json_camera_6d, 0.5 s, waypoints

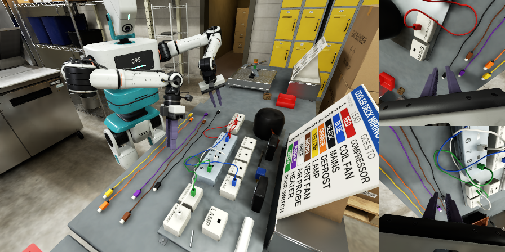R -74 79 742, -5 98 18, 52 18 -83, 23. L 162 -127 1043, 31 64 70, -94 34 11, 23. Base. Camera 599, -3 -83 -55
{"right": {"position": [-0.074, 0.079, 0.742], "rotation": [0.850, -0.056, 0.523, 0.524, 0.175, -0.833], "gripper": 0.023}, "left": {"position": [0.162, -0.127, 1.043], "rotation": [0.165, 0.694, -0.701, -0.935, 0.335, 0.112], "gripper": 0.023}, "base": [0.000, 0.000, 0.000]}

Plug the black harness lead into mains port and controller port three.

{"right": {"position": [-0.102, 0.157, 0.727], "rotation": [0.448, 0.191, 0.873, 0.851, 0.208, -0.482], "gripper": 0.023}, "left": {"position": [0.159, -0.120, 1.113], "rotation": [-0.200, 0.934, -0.295, -0.926, -0.081, 0.370], "gripper": 0.023}, "base": [0.000, 0.000, 0.000]}
